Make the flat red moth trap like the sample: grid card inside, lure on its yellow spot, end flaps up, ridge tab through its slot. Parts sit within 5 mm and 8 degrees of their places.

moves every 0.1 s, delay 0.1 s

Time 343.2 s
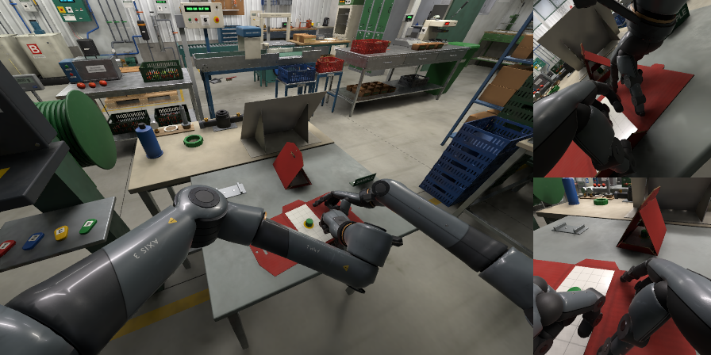C542 R551642357447581474462505592073t516485620i529604624m506544574r487541566e611587264 L550638334498599514516514402027t516483607i527422609m506457574r487460566e466574305

Lt501503501
L499507505t501503501
hold
hold
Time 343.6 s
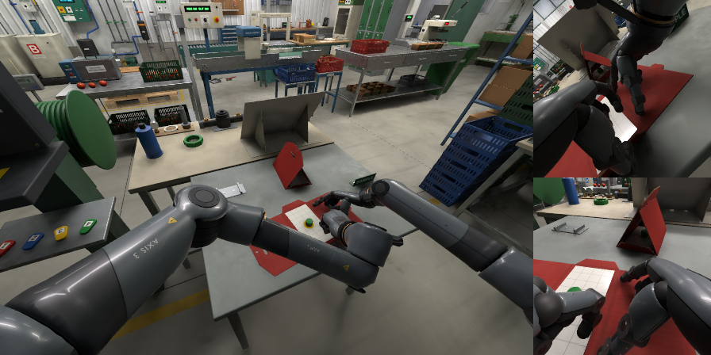C542 R551642357447581473461505592072t516485620i529604624m506544574r487541566e611587264 L550638334499599514516514402031t518486608i527422609m506457574r487460566e466574305

Lt500500501
Lt500499500
hold
Rt491508501 Lt499499500
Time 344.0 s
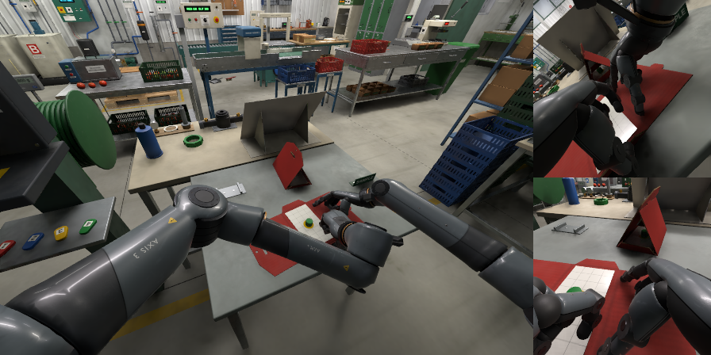C542 R551642357447581473461505592072t516485620i529604624m506544574r487541566e611587264 L550638334499599514516514402031t518487608i527422609m506457574r487460566e466574305

Lt499498500
hold
Rt491509501
hold
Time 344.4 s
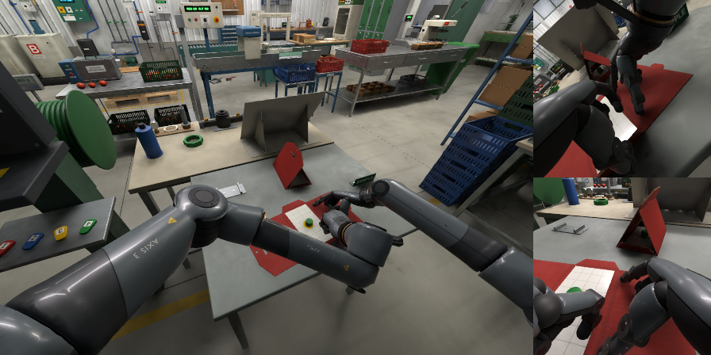C542 R551642357447581474461505592072t516485620i529603624m506544574r487541566e611587264 L550638334498599514516514402029t517484608i527422609m506457574r487460566e466574305

hold
hold
Rt491508501
Lt500501501
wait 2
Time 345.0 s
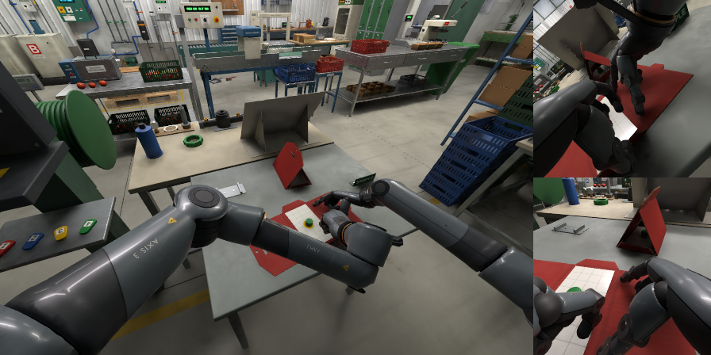C542 R551642357447581474462505592072t516485621i529603624m506544574r487541566e611587264 L550638334498599514516514402028t517484607i527422609m506457574r487460566e466574305

Rt491509501
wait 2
L502508499t500502501
L505510493
L506512490
L506512491
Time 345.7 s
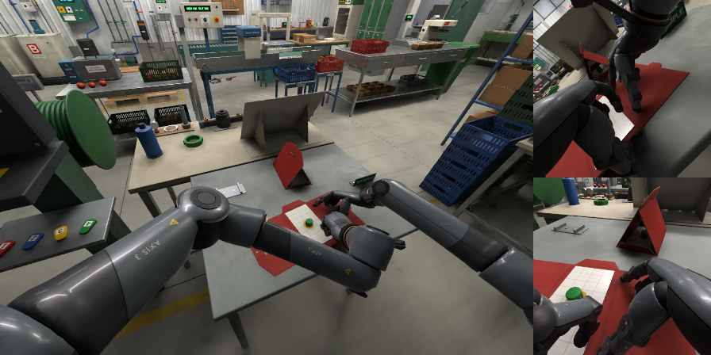C542 R551642357447581474461505592072t517485621i529603624m506544574r487541566e611587263 L551639331498599514516514402030t518485608i527422609m506457574r487460566e467574304

L505511495t500499500
L502511501e504501498
L498507510
L494502515
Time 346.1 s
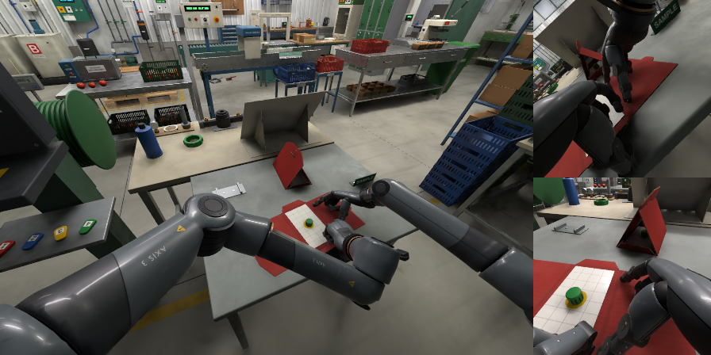C542 R551642356447581474461505592072t517485621i529603624m506544574r487541566e611587263 L552643328498599515516515402030t517485608i527422609m506457574r487460566e469576302

L493499516
L495497515499500500500
L495496514
L495497514
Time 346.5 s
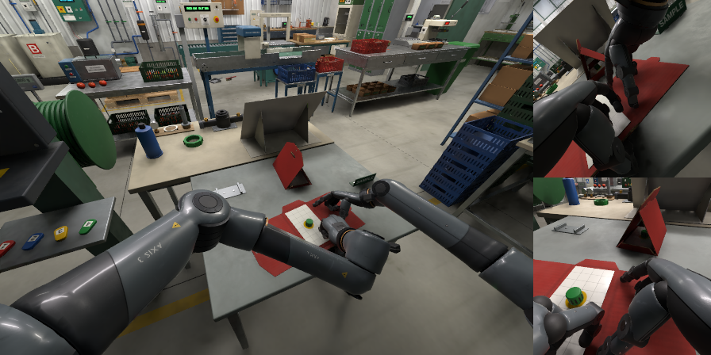C542 R551642356447581474461505592072t517485621i529603624m506544574r487541566e611587263 L549643333498599514516514402030t517485608i527422609m506457574r487460566e467575304

L496499513t500499499
L496500513t499498498
hold
L498502507t498497498
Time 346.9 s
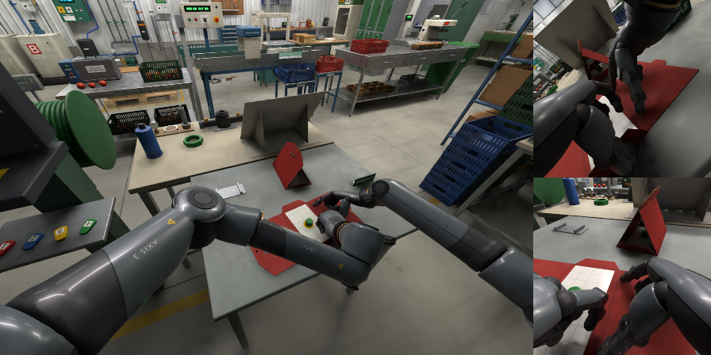C542 R551642357447581473461505592072t517485621i529604624m506544574r487541566e610587263 L548641337498599514516514402031t518487609i527422609m506457574r487460566e464575305

L503500497t499498499
L505495492499500500500
L496489499496500500500t499499499e492492505
L482485512492500499500e477487511
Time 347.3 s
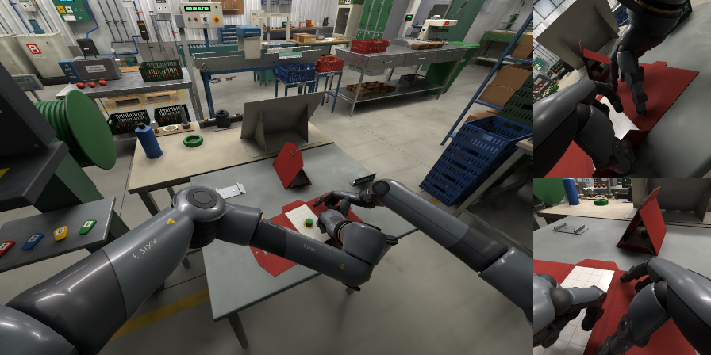C542 R551642356447581473461505592072t517485621i529603624m506544574r487541566e611587263 L548639335498599514516514402028t517484607i527422609m506457574r487460566e465574305

L470489524488500498500t499500500
L463497531485500498500t500502501
L464501537487500498500t501502501
L469503540490500498500
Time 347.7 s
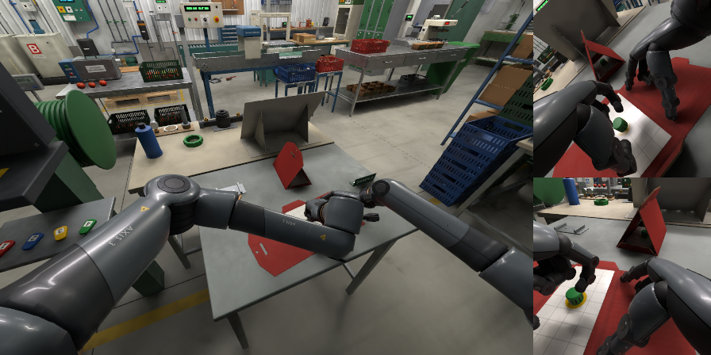C542 R551642356447581474461505592072t517485621i529603624m506544574r487541566e611587263 L536634342500600498517498401028t516483607i527422609m506457574r487460566e451570309

Rt491508501 L476503545493500499500e485494502
L481505547e497494502
L486509545499500500500e502499500
L490515538e507504499
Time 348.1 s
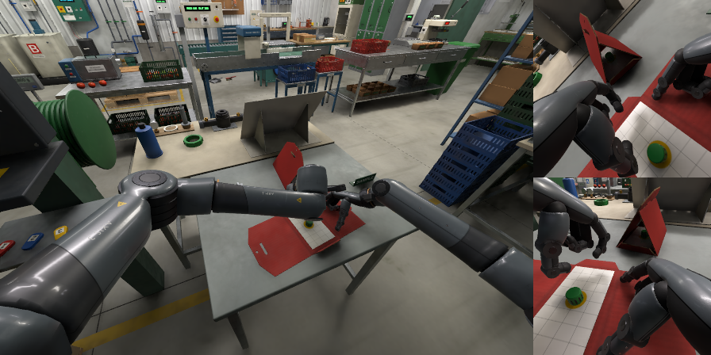C542 R551642356447581474461505592072t517485621i529603625m506544574r487541566e611587263 L525635360502599488516487402029t517485608i527422609m506457574r487460566e444568310

L495518523
L499520509
L501520503
L502517502
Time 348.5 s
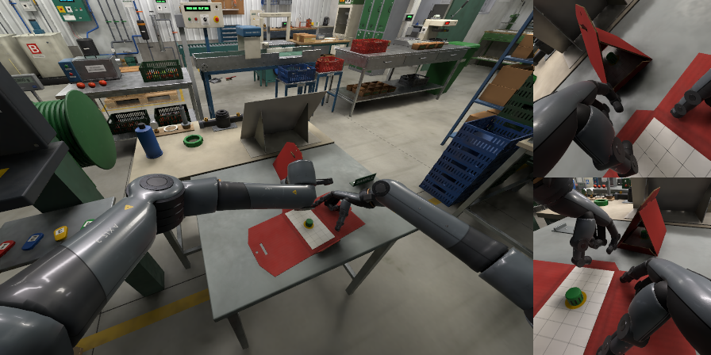C542 R551642356447581474461505592072t517485621i529603625m506544574r487541566e611587263 L522641369502599487516487402029t517485608i527422609m506457574r487460566e446571309

L502511501
hold
hold
L501505502i500500501
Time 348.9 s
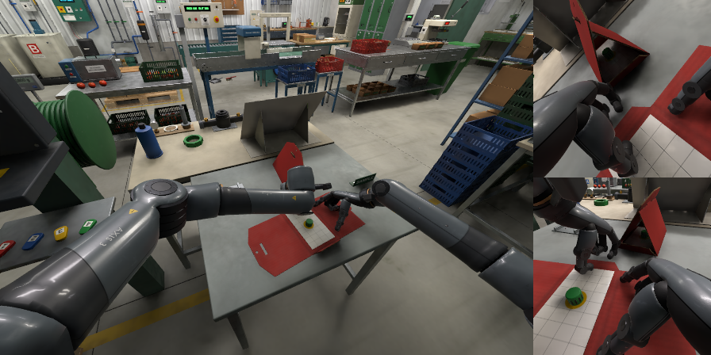C542 R551642357447581474461505592072t517485621i529603625m506544574r487541566e611587263 L522645370503599488516488402029t517485608i527423608m506457574r487460566e447573309

hold
hold
hold
hold
Li500499502
hold
hold
hold
hold
hold
Li500498501
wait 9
Li500498502
hold
hold
Li500497501
hold
hold
hold
hold
hold
L501505499
L502505497
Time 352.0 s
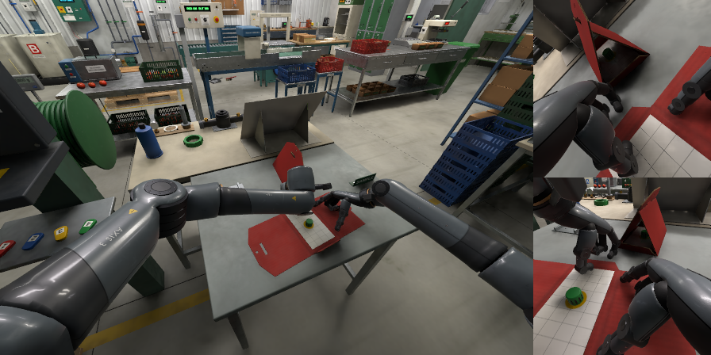C542 R551642357447581474461505592072t517485621i529603624m506544574r487541566e611587263 L522644370503599488516488402029t517485608i527423609m506457574r487460566e447573309

L503506496
L504506494i500500501
L505506493i500501501
L505506494
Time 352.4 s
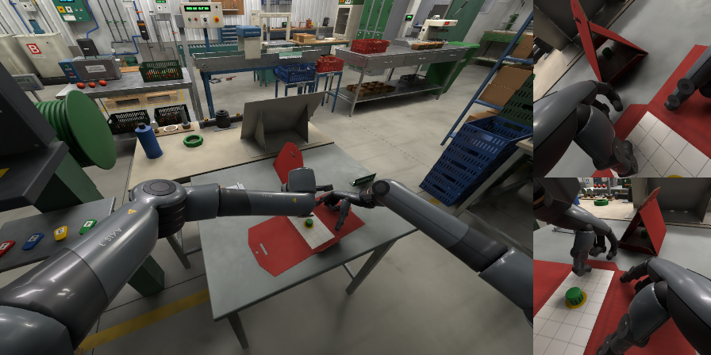C542 R551642357447581474461505592072t517485621i529603625m506544574r487541566e611587263 L523644367503599489516488402030t517485608i527420609m506457574r487460566e446573309

L504506496i500502501
hold
L504503498i500505501
L504500498i500506500
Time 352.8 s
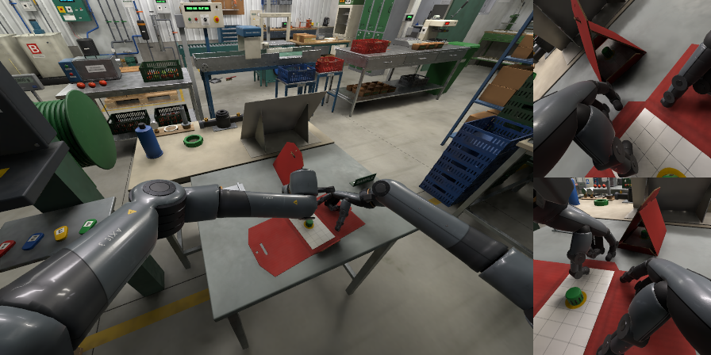C542 R551642356447581474461505592072t517485621i529603625m506544574r487541566e611587263 L523644366503599489517489402031t517485608i527418610m506457574r487460566e446573309

L504498498i499507500
L504496498i499509498
L505495496i499510498
L506496495499502500500i499511497e500494502
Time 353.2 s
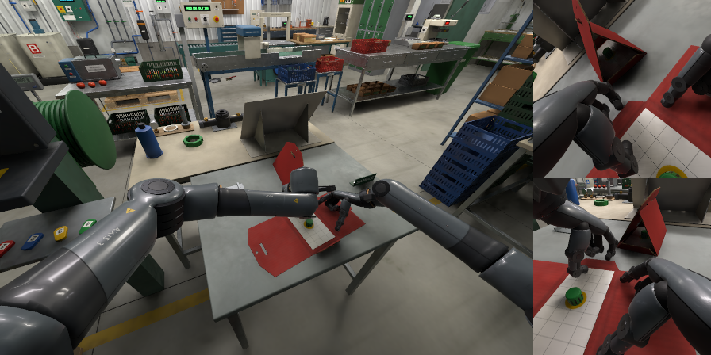C542 R551642356447581474461504592072t517485621i529603625m506544574r487541566e611587263 L523642365502599488517488402032t517485608i527417611m506457574r487460566e446573309

L507497494i499513496
L508498493i499514496
Ri499488502 L507501493i499514496
Li499513497
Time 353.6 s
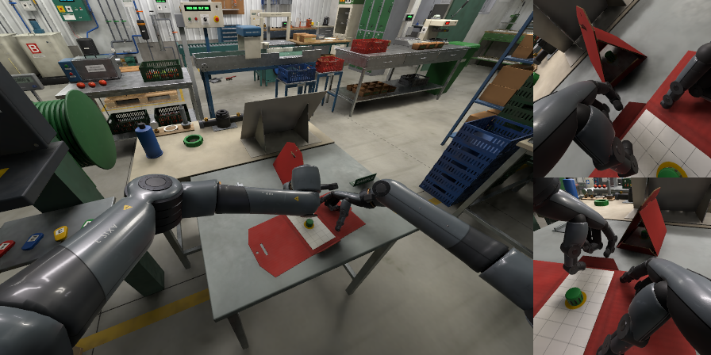C542 R551642356447581474461504592072t517485621i529602625m506544574r487541566e611587263 L524639364502599489517488402031t517485608i527419609m506457574r487460566e445570309

hold
Li500500501
Li501493502
Li501492502
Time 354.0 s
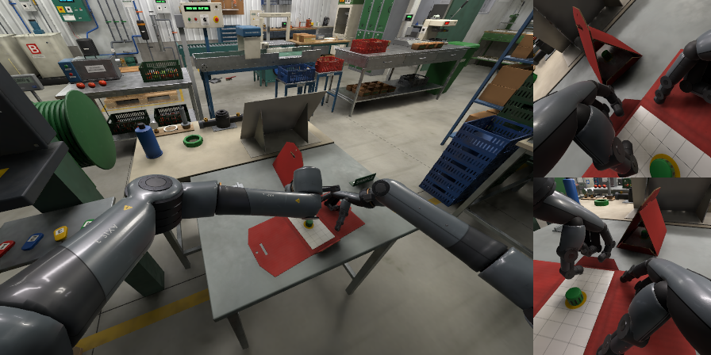C542 R551642356447581474461504592072t517485621i529603624m506544574r487541566e611587263 L525640362502599488516488402025t517485608i526431607m506457574r487460566e445571309

hold
hold
hold
hold
hold
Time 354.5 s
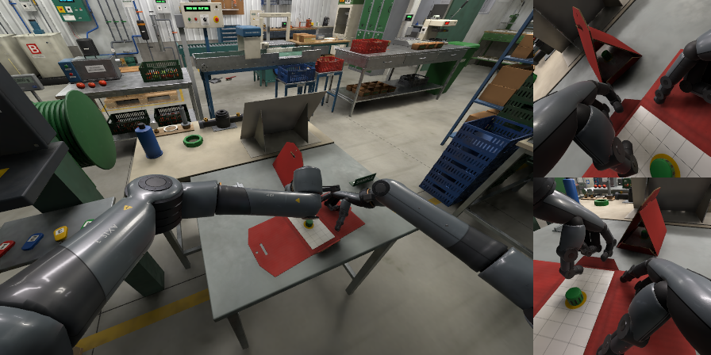C542 R551642356447581474461504592072t517485621i529603624m506544574r487541566e611587263 L525640362502599488516487402029t517485608i527423609m506457574r487460566e445571309

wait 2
L498503510500499500500
L495504518
L494507519
L493509515
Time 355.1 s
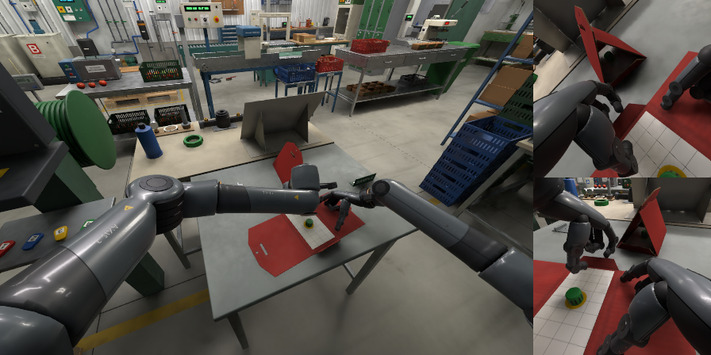C542 R551642356447581474461504592072t517485621i529603624m506544574r487541566e611587263 L524640366502599488516488402029t517485608i527423609m506457574r487460566e446571309

L489511506
L486511497
L494508491
L504504489
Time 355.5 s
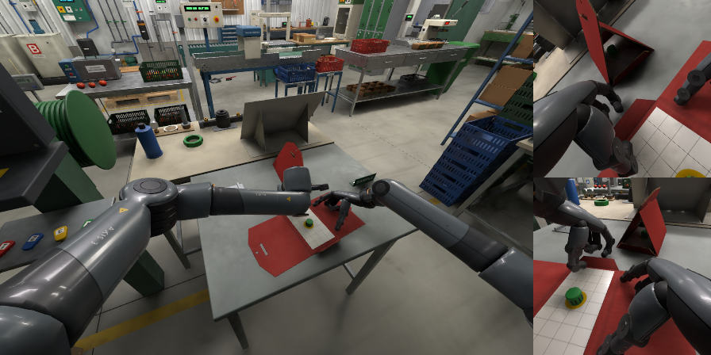C542 R551642356447581474461504592072t517485621i529603624m506544574r487541566e611587263 L519644367503599488516488402029t517485608i527423609m506457574r487460566e442572309

Ri499487503 L509499489
L508497491e501494502
L507496492e501495502
L507497492i500501500
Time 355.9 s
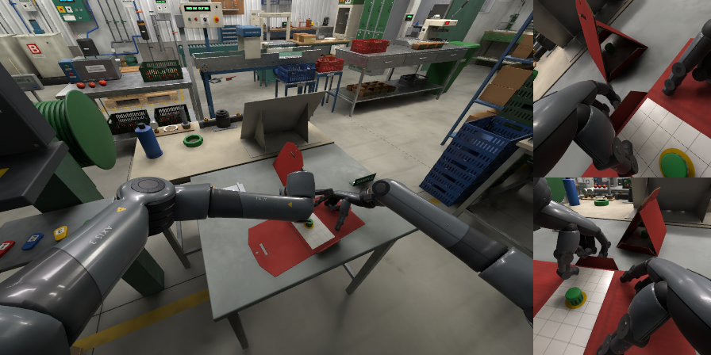C542 R551642356447581474461504592072t517485621i529603624m506544574r487541566e611587263 L521642361503599488517488402030t517485608i527421609m506457574r487460566e441572309

L507500492499500500500
L507502492i500503500
hold
R501517497 L503503500i500506499
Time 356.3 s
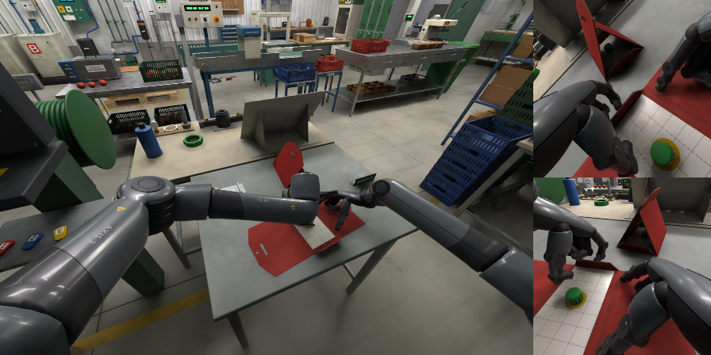C542 R551641356447581474461504592072t517485621i529603624m506544574r487541566e611587263 L523641358503599488517488402031t517485608i527419610m506457574r487460566e442572309

R501512497 L500501507
R501507497 L496497513i499507499
R501502497 L495488513
R501498498t494506500 L496482509i500503499
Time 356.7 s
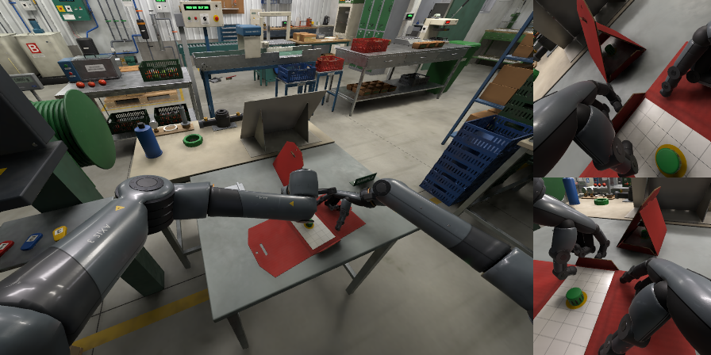C542 R551641355448581473461506592067t514488622i528600625m506544574r487541566e611586262 L521639360503599487517487402028t517485608i527424609m506457574r487460566e441571308

R501495498 L499487504i500501499
R500491499t499502500 Li500498500
R500487500t504497500i501510498 Li500497501
R500486500t507495501i502514497
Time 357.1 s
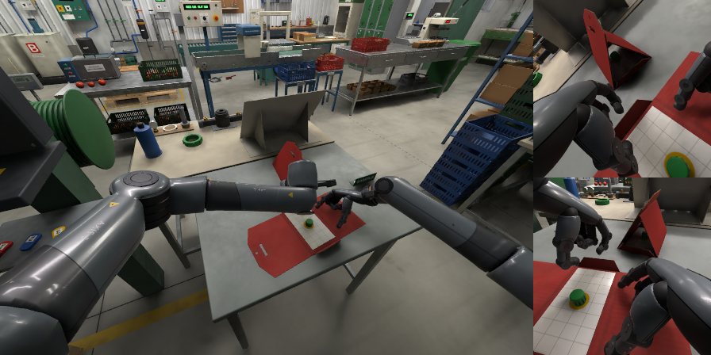C542 R551638354448581472461506592058t510493622i528591627m506544574r487541566e612584261 L521635361503599487517487402028t517485608i527425608m506457574r487460566e439569309

R499490500t506495500
Rt504497500i501506498
hold
hold
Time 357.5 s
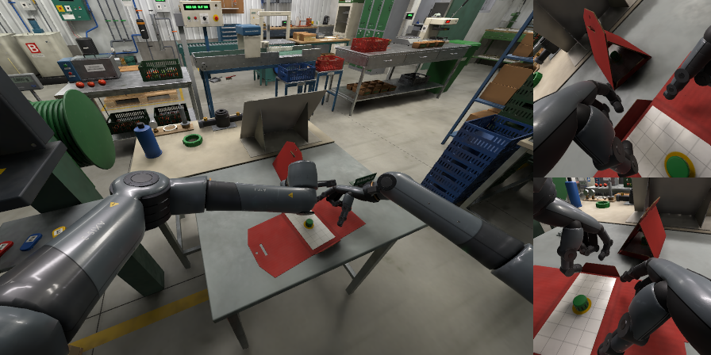C542 R551634354448581472460506592070t516488622i529604624m506544574r487541566e613583261 L521635361503599487517487402029t517485608i527423609m506457574r487460566e440569309

hold
L499500499
L499499498
L498499498
L499499499
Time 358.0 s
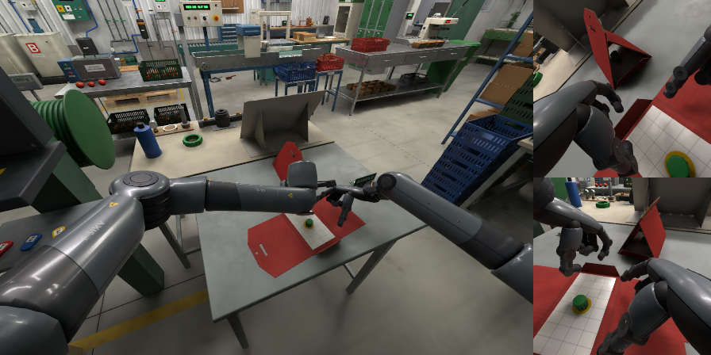C542 R551634354448581472460506592071t517487622i529605624m506544574r487541566e612583261 L521635361503599487517487402029t517485608i527423609m506457574r487460566e439569309

hold
hold
hold
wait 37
R500506500 L498500501
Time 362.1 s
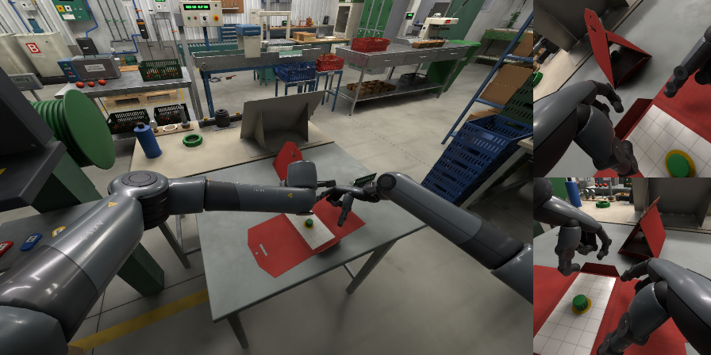C542 R551635354448581472460506592071t517487622i529605624m506544574r487541566e612583261 L520635361503599487517487402029t517485608i527423609m506457574r487460566e439569309

R500512500 L496502503
R500514500 L494505506
R500512500 L494509509
R500512500 L496511507e502501500
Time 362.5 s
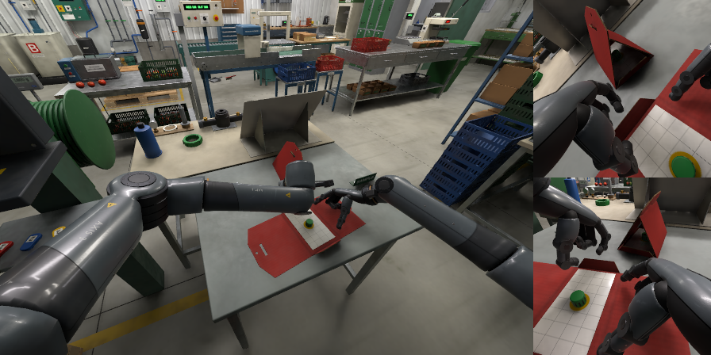C542 R551639354448581472460506592071t517487622i529605624m506544574r487541566e611585261 L519636362502599487517487402029t517485608i527423609m506457574r487460566e438569309

R500512499 L498511504
R500512499 L500510501
R500516499 L501511498
R500517499 L504508494
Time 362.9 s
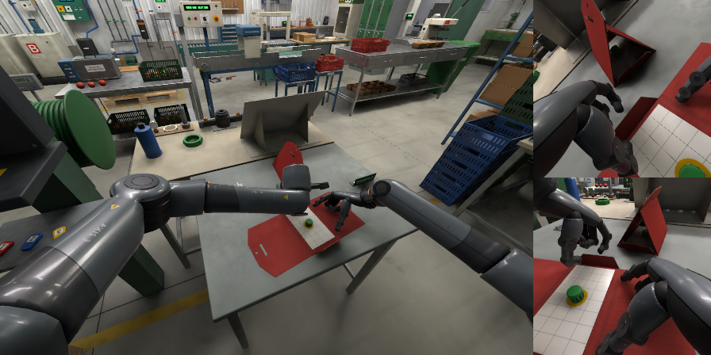C542 R551642355448581473460505592072t518486622i529605623m506544574r487541566e610587262 L518640364502599487517487402029t517485608i527423609m506457574r487460566e439570309

R500517498 L506505492
Rt497502501 L507501491
Rt496503501 L507498491
Rt495503501 L507496492
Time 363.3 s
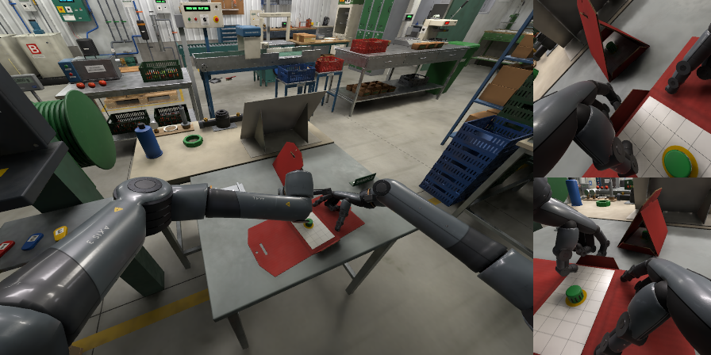C542 R551642356447581474460503591073t520485621i529604624m506544574r487541566e610587263 L520642361502599488517488402029t517485608i527422609m506457574r487460566e440572309

Ri500501499 L507497492
Rt494504501 L508500490i500502499
L509503489
Rt493505501i500499500 L507504492i500506498
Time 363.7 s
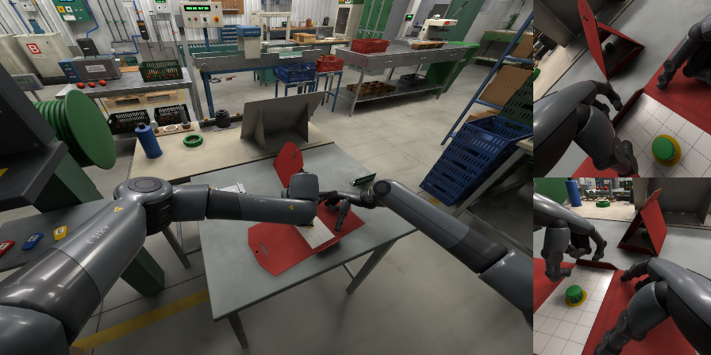C542 R551642356447581474460503592073t520485621i529604623m506544574r487541566e610587262 L522640356503599488517488402031t517485608i527418610m506457574r487460566e440572309

Rt493505501i500497501 L502503499
R500511498t492505501i499494502 L496501510i500504499
R500506498t492506501i499492503 L493497517i500503500e497492502
R500501498i499490503 L492488517
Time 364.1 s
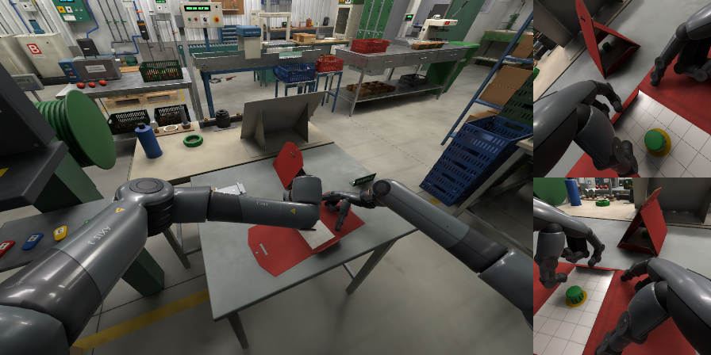C542 R551642356447581473460504592072t518486622i529605623m506544574r487541566e610587263 L523640355503599488517488402028t517485608i527424608m506457574r487460566e440572309

R500497498i499488503 L495480511
R501493498t496505501i499488503 L498484505i500499501
R500489499 Li500498501
R500486500t503498500i500505499
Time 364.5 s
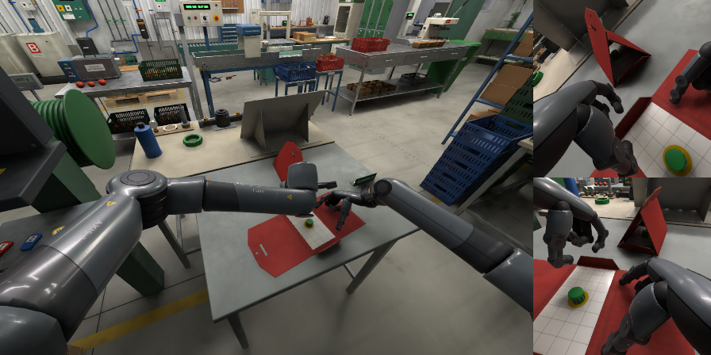C542 R551640354448581472461506592063t512490622i528595626m506544574r487541566e611586261 L520634359503599487517487402028t517485608i527425608m506457574r487460566e438568309

R500486501t505496500i501511498
R500490500i501512497
Rt503498500
hold
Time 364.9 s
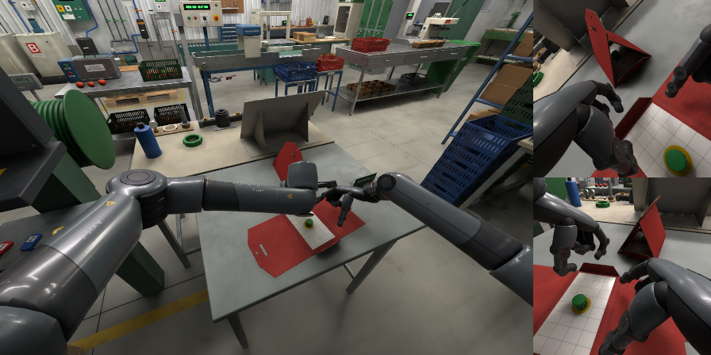C542 R551635354448581472460506592069t516488622i529602625m506544574r487541566e612583261 L520634359503599487517487402029t517485608i527423609m506457574r487460566e438568309

hold
hold
hold
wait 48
R504499502501498498500t500506502i499492501e501495503 L494499493t500497500i500503500
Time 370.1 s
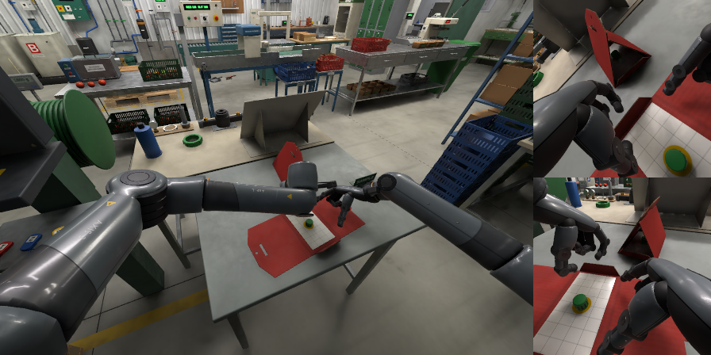C542 R551635354448581472460506592071t517487622i529605624m506544574r487541566e612584261 L520634359503599487517487402029t517485608i527423609m506457574r487460566e438568309

R509498504503496495500t500511502i499487501 L488498486t500495500i500505500
R513496506504494493500t500514501i499485498 L483498480
R515496507505493492500t500511499i499487493 L480498476500501501500t500496500i500505500
R517497507505493492500t500509494i499487486 L478498473t500497500
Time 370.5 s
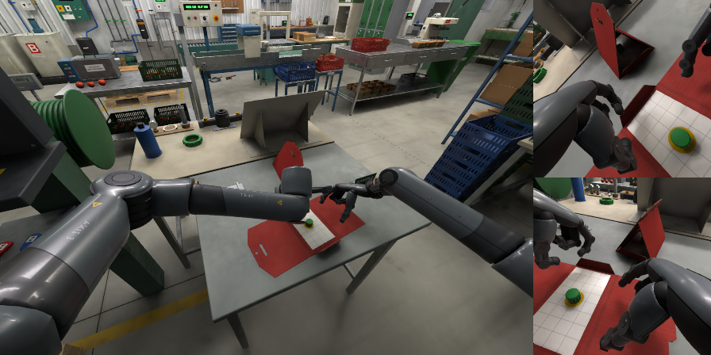C542 R556634356457586473455505589051t517499624i528590624m506544574r487541566e612581262 L515633352503599488517487402022t517481608i526428609m506457574r487460566e432568308

R518498507506492492500t500511487i499488487 L478499473500501500500e473497494
R517498507506492491500t500512485i499490491 L478500473t500501499i500502499e473496493
R516499507505492491500t500511489i499491497 L478500473t500496498i499507497m500500498r500500498e475498492
R517500507505492491500t500511495i500497499 L477502472500500501500t500501500i500501500m500500501r500500501e476500491
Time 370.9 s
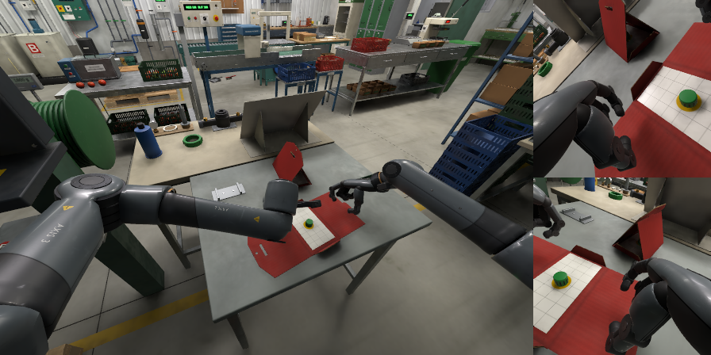C542 R564633360471593476445505583029t517514610i526575609m506544574r487541566e612579265 L505633341502599488515488402019t518479608i526431609m506457574r487460566e420567306

R517500507506492491500t500504500 L478502473t500496499i500504499m500500499r500500499e476501490
R517501507506493492500t500504499i499494498m500500499r500500499 L478503473500501501500t500500501i501496502m500500501r500500501e476500489
R517503506505493492500t500499499i500498500m500500501r500500501 L478504473e478499489
R517504506505492491500t500501499 L478506473e479500488
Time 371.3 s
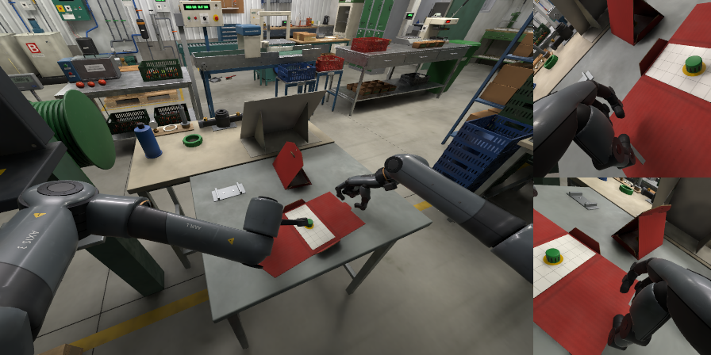C542 R572634363486597481436506577019t517521608i526569608m506544574r487541566e611578267 L495634329502599489514489402015t518476607i526433608m506457574r487460566e409567301

R517505507506492491500t501508498i500493498m500500499r500500499 L479507474500501500500t500501500e479500487
R516506507506493492500t500501500i500500501m500501500r500499500 L479507475
R515506506505493492500t500502500i500498500m500500499r500500499 L480507476
R514505505504494493500t499498501i500505501m500500501r500500501 L484506480
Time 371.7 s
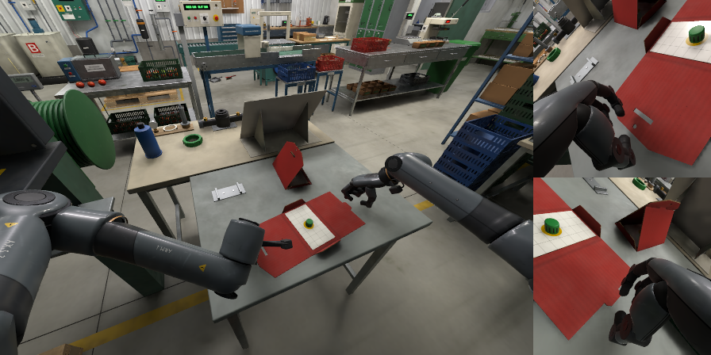C542 R580637366500599489429508570014t518524607i526566608m506544574r487540566e611577269 L486637317502599489513489402017t517477607i526431609m506457574r487460566e400567295

R511504504503495495500 L488505485
R506503502502497497500 L494503492
hold
hold
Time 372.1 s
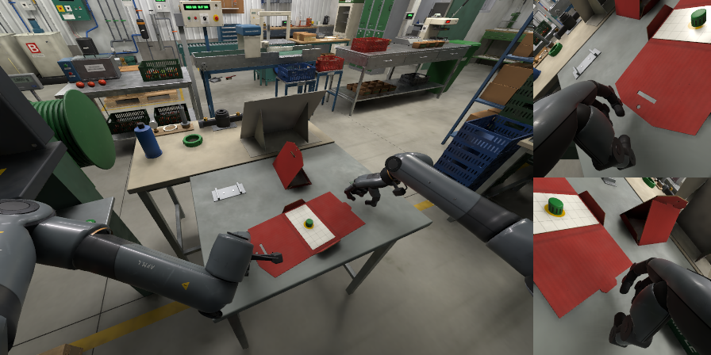C542 R584638367508599493425511565017t517523607i526570609m506544575r487540567e610577270 L481638312502599489514489402017t517477607i526431609m506457574r487460566e395568291

L500499500501500500500
L500499500
hold
R500501500 L500501500
R499505500 L502506498
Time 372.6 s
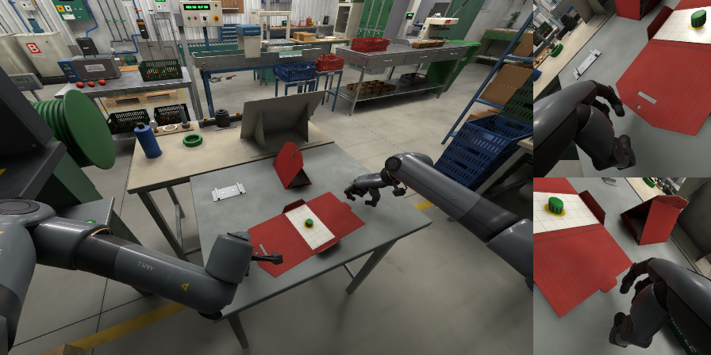C542 R584638367508599493425511565017t517523608i526570609m506544575r487540567e610577269 L481638312502599490514490401017t517477607i526431609m506457574r487460566e395568291

R498510500 L504511497
R499511499 L503511498
R500510499 L501510499
R500508500 L500509499
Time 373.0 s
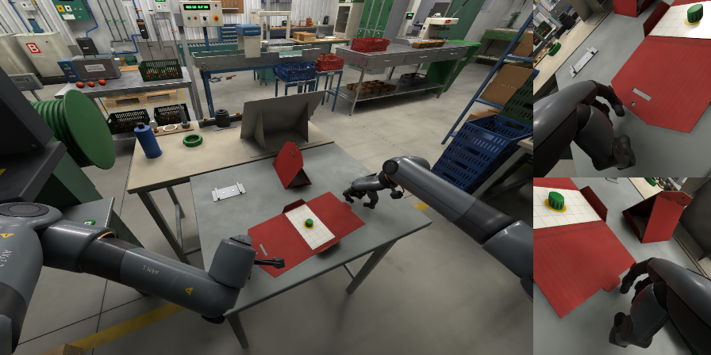C542 R583642367508599493425511565017t517523608i526570609m506544575r487540567e610579269 L482642311502599490514490401017t517477607i526431609m506457574r487460566e396571292

R500506500 L500507500500501500500
R500503500
R500502500i500500501
hold
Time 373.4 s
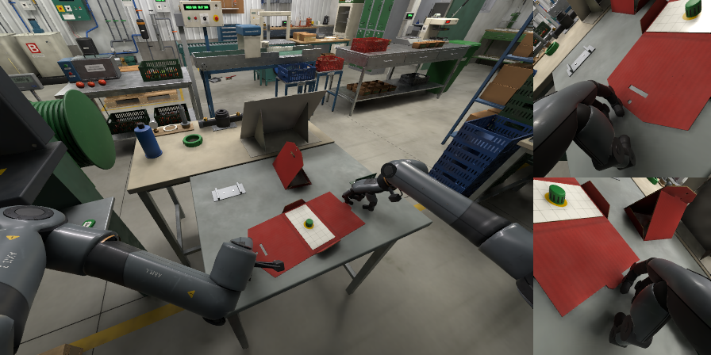C542 R584644367508599493425510566017t517523608i526570608m506544575r487540567e609580270 L483644311502600490513490401017t517477607i526431608m506457574r487460566e396572292

Li500499501
hold
R499501499 Li500498501
R497501499 L502501501
R496501498i500501501 L504501502
R495501498 L505501503e506498505
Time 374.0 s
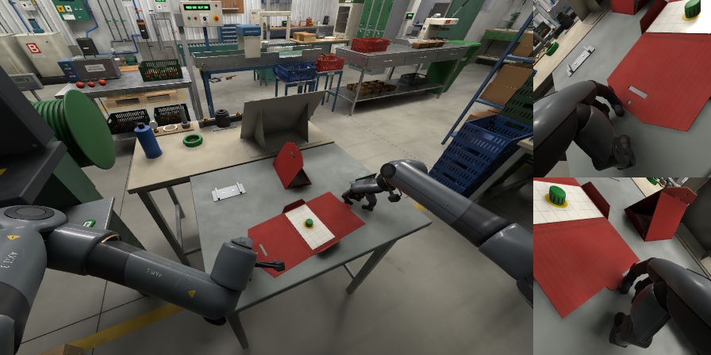C542 R583644367507599493425510566017t517523608i526569609m506544575r487540567e609580270 L483644312502600490513490401017t517477607i526431608m506457574r487460566e397572292

R496502498i500501501 L504501503
R496502498i500501501 L504501502i500498501
Ri500502501 L503501502499500500500
R497501498 Li500496502
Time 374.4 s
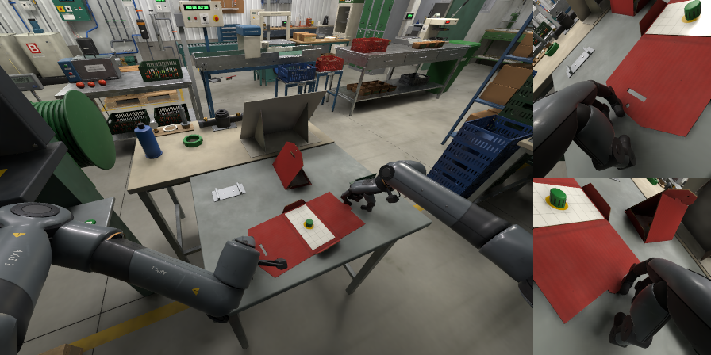C542 R582644367508599493426510566016t517523608i526568609m506544575r487540567e610580269 L484645312501600490513490401016t517477607i526432608m506457574r487460566e398572293

R498498498 L503497501
R497494499i500504501 L502493500
R496489499 L502488501i501495502
R496486498i500505501 L503485501
